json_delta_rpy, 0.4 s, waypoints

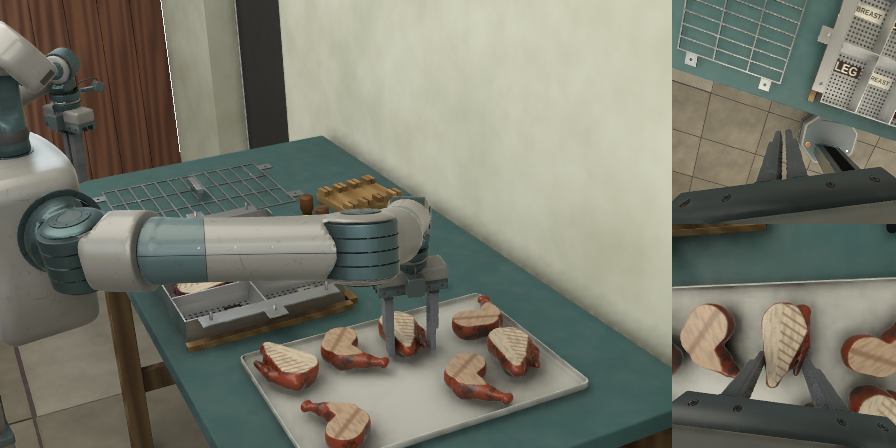R 622 -317 26, 0 0 -100, 94 -34 0, 67. L 291 511 198, 0 0 -100, 32 -95 0, 7. Base. Camera -249 -1512 929, 47 78 -40, 84 -54 -5

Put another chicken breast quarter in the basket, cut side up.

{"right": {"position": {"x": 0.0, "y": 0.0, "z": 60.0}, "rotation": {"roll": 0.3, "pitch": 0.1, "yaw": -0.1}, "grip": 0.45}, "left": {"position": {"x": -0.6, "y": -0.1, "z": 0.1}, "rotation": {"roll": 0.2, "pitch": -0.1, "yaw": 0.1}, "grip": 0.07}, "base": {"forward": 0.0, "left": -0.2, "turn_left": 0.0}}
